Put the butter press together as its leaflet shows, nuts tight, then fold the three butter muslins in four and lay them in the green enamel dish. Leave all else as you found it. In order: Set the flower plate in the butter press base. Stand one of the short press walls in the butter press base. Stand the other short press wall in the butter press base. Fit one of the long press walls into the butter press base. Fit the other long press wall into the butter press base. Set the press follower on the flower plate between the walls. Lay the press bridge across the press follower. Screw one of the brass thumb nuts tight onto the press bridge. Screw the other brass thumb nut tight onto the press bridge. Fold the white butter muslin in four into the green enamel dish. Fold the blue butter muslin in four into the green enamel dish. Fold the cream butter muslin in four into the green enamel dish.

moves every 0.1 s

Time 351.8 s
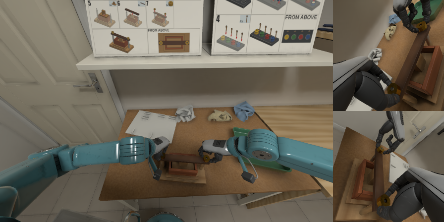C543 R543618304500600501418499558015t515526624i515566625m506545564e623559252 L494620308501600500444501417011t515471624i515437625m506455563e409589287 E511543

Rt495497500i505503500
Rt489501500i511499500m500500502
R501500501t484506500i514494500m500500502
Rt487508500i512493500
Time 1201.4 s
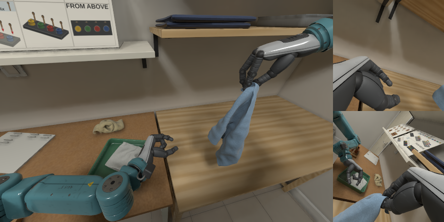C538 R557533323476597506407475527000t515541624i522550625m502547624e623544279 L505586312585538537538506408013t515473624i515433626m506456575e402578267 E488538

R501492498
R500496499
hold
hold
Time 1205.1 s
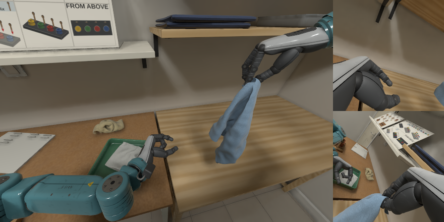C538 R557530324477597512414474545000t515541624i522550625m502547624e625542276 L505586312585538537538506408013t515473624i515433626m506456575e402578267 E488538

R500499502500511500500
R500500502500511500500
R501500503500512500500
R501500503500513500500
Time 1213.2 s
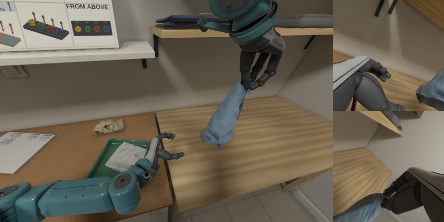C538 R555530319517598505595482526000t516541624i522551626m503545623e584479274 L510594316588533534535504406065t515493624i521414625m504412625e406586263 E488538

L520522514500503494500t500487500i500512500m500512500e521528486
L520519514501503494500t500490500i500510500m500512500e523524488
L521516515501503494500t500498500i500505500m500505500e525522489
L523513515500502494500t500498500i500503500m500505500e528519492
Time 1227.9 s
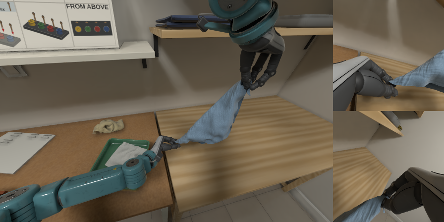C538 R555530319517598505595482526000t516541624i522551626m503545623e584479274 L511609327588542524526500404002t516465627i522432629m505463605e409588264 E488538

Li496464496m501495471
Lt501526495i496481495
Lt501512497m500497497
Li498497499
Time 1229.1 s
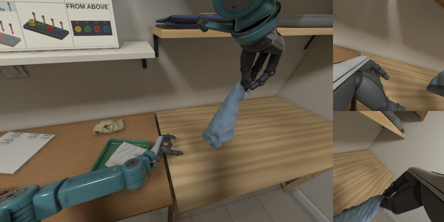C538 R555530320516598506593483531000t516541624i522551626m503545623e586480274 L511608326588542524526500404045t515496625i515414626m506457575e409588264 E488538

R501500502500494500500 L499499499t500493500i500511500
R501500502501493499500 L499499499500500499500t500489500i500511500
R501500502501492499500 L499499498t500489500i500506500
R501500502501492500500 L500499498t500491500i500506500
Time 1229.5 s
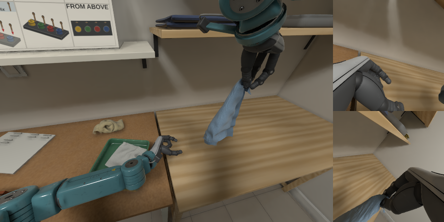C538 R555530321517598508590481540000t516541624i522551626m503545623e588481273 L511608326588541524526500404030t515486625i515427626m506457575e408588263 E488538

R501500502500491500500e511507501 L499499499t500491500i500504500
R501500503500490500500 L499499499500500499500t500501500
R501500503501489500500i497477489 L499499498t501492499i501511498m500500498
R501500503501489500500 L500498497501499499500t500497500i500501500m500500499
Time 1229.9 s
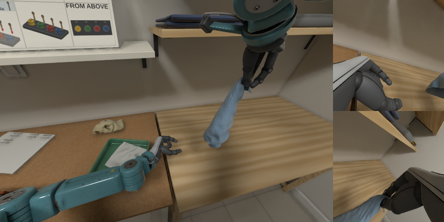C538 R556530322515598511583481553000t516541624i522551626m503545623e593483273 L511607325588540524526500404021t515481625i515432625m506457574e408588263 E488538

R502500502501488499500e515509501 L500498498501499499500t500495500m500500501
R502500503500487499500t503530486 L500498498m500500501
R502500504500486500500e518517505 L499498498500500499500
R501500503501486500500i497477489m502493497e519520507 L499498498
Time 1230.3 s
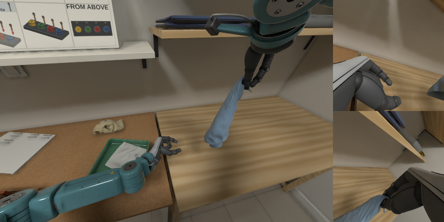C538 R556530324513598515571480567000t515541624i521551626m503546623e600488274 L510607324589539525527500404017t515476625i515431626m506457574e408589262 E488538

R502500503501487500500e518520506 L499498498500500499500
R502500503501487500500t504530485 L500498498501500499500
R501501503501486499500e516517501 L500498498501500499500
R501500502501486499500t503531485e515519502 L500497498500500499500
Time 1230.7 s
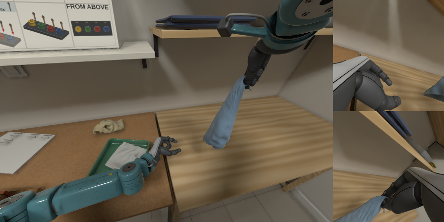C538 R557530325511598519556479580000t515541625i522550626m503546624e607496275 L510606324589538526527501404017t515476625i515431626m506457574e407590261 E488538

R502500502500486500500 L500498497500499499500
R502500502500486500500e514518499 L500498498
R501500502501487500500e513519501 L500498498500500499500
R501500502501487500500 L500498498500500498500
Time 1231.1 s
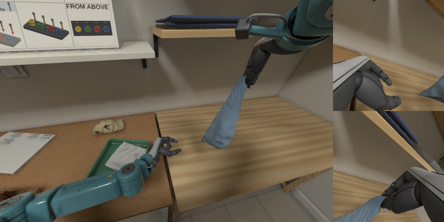C538 R557530326507597521539478589000t515541625i522550626m503546624e614504275 L510604323589536526528500404017t515476625i515431626m506457574e407590260 E488538

R501500502501486499500 L500499498
R501500502501486499500t504531485e512520499 L500498498501500499500
R501500501500486500500 L500497498
R502501502500487500500 L500498498500500499500
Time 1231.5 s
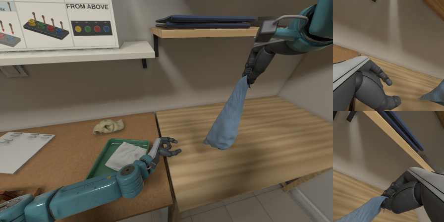C538 R558530327503597523519477595000t515541625i522550626m503546624e619512274 L510604322590535527528501404017t515476625i515431626m506457574e407591259 E488538

R501500501501486500500e510518496 L500498498500499499500
R501500501501486500500 L500498498501499499500
R501500501501486500500 L500498498
R501500501501487500500 L500498498500500499500
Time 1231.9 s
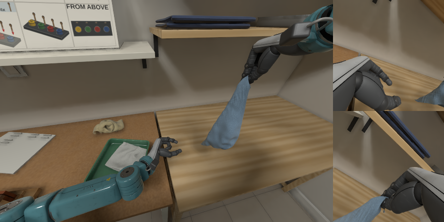C538 R558530327499597525499475597000t515541624i522550626m503546624e623519272 L510603321590533528529501404017t515476625i515431626m506457574e407592258 E488538

R501500500501487500500 L500498499500500499500
R501500500500486499500 L501498499500500499500
R501500501500486499500 L501498498501500499500
R500500501500486500500m503491495 L500498498
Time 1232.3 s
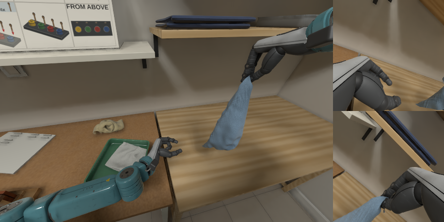C538 R558530328495597525480475595000t515541624i522550626m502546624e626524269 L510602320591532528529501404017t515476625i515431626m506457574e407592258 E488538

R500500500501486501500i496478489 L500498498500500499500
R501500500500486501500 L501498498
R501500500500487500500 L501498498500499499500
R500500500500487500500 L501498498
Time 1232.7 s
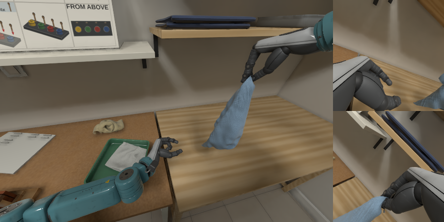C538 R558530328489597523461474588000t514541624i522549625m502547625e628528266 L511601319591531528530501405017t515476625i515431626m506457574e407593257 E488538

R500500499500486500500 L501497498501500499500e499500501
R501500499500486500500 L501497499501500498500
R501500500500486500500 L501498499
R500500500500486500500 L501498498
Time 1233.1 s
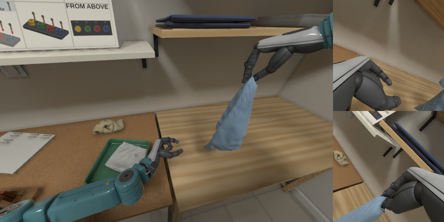C538 R558530327485597521444474579000t514541624i522549625m502547625e629531265 L511600319591529529530501405017t515476625i515431626m506457574e407593257 E488538

R500500499500486500500 L501498498500500499500
R500500499500487500500 L501498499
R500500500500487500500 L502497499500500499500
R500500500500486500500 L502497499
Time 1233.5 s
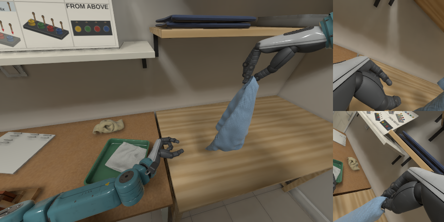C538 R558530327481597517429474566000t514541624i522549625m502547625e629531265 L512599318592528529530500405017t515476625i515431626m506457574e408593257 E488538

R500500499500486500500 L501498499501500499500
R500500498500486500500 L501498499
R500500499500486500500 L501498498500500499500
R500500499500486500500 L502498498500500499500
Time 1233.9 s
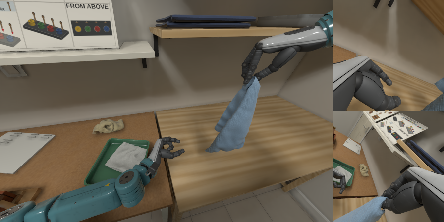C538 R558530326478597513417474549000t514541624i522549625m502547625e628531267 L512598318592526529530501405017t515476625i515431626m506457574e408594257 E488538

R500500499500487500500 L502498499
R500500498500487500500 L502498499500499499500
R499500498499486500500 L502497499
R499500498499486500500 L502498499501500499500
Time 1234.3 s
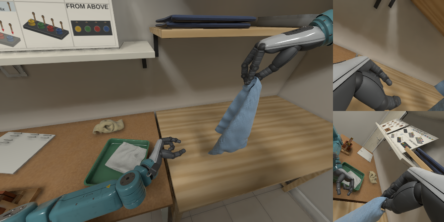C538 R558530325475597508409474532000t513541624i522548625m502548625e627530269 L513597317592525530531500405017t515476625i515431626m506457574e409595256 E488538

R499500499500487500500e496494506 L502498499501500499500
R500500498500488500500 L502498499500500499500
R500500498500488500500 L502498499500500499500
R499500498500489500500 L501498499
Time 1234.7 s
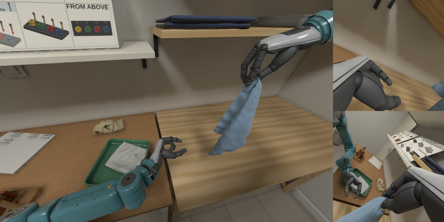C538 R557530324474597503405474514000t513541624i522548625m502548625e625528272 L514596317592523530531501405017t515476625i515431626m506457574e410595256 E488538

R499500498500490500500 L501498499
R500500498500491500500 L502498499500500499500
R500500498500491500500
R500500499500492500500 L501499500
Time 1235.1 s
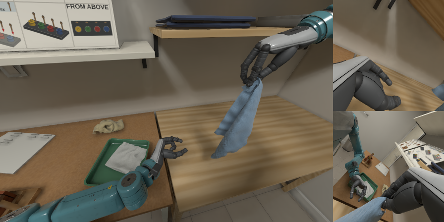C538 R557530323474596500404474501000t513541624i522548625m502548625e624527275 L514595316593523530531500405017t515476625i515431626m506457574e410596256 E488538

R499500499500493500500 L501499499
R499500499500494500500 L501499499501500499500
R499500499500494499500 L501499499
R500500499500495499500 L501499500
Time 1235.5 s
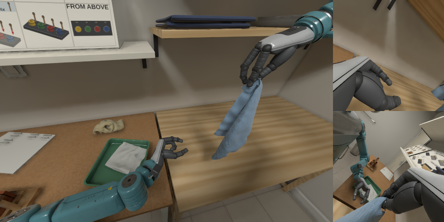C538 R557530323474597497404474491000t513541624i522548625m502548625e622526277 L515595316593522530531501405017t515476625i515431626m506457574e411596256 E488538

R500500499500496500500 L501499500
R500500499500497500500 L501499500
R500500499500498500500 Le499498503
hold
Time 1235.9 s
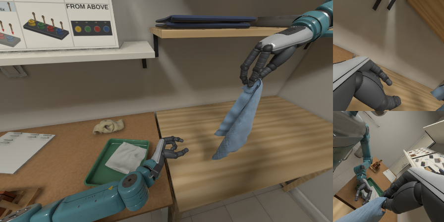C538 R557530322475597496404474487000t513541624i522548625m502548625e622525278 L515594316593521530531501405017t515476625i515431626m506457574e411596256 E488538

hold
hold
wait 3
L502498502500501500500t500496500i500504500
L504495504500503500500t500495499i500504499
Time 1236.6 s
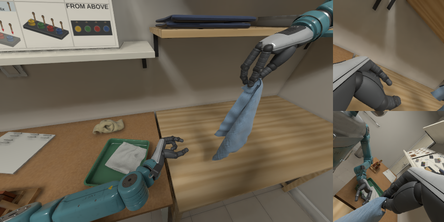C538 R557530322475597496404474487000t513541624i522548625m502548625e622525278 L515594316593521530530501405016t515475625i515432626m506457574e411596257 E488538

L507491507500505500500t501486497i502514497m500500498
L510489509500506500500t500499500i500502500m500499500
L513487510500507500500t501491498i501509498m500500499
L515486510500509500500t500504501i499496501m500500501
